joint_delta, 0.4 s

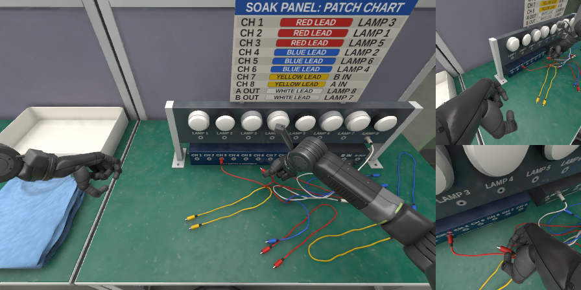R joints 36 41 -49 100 44 -74 99, 480 -167 890, -3 61 -79, 65 -59 -48, 1, tips 17 34 106, 19 55 108, 6 46 62, -10 43 55, -22 42 50. L joints -4 69 2 120 92 -60 16, 352 275 1027, -21 -46 -86, -95 32 6, 13, tips 17 -27 106, 18 -66 108, 6 -43 75, -10 -40 66, -22 -39 60. Torso joints 393. Base. Head 0 47. Camera 70 1 1485, 68 0 -73, 0 -100 0

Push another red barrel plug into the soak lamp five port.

R470530594471580476633499t501510495i502491495m500500500r500501500l501499501 L500500500500500500500501t500500500i500500500m500500500r500500500l501500500 B500500500
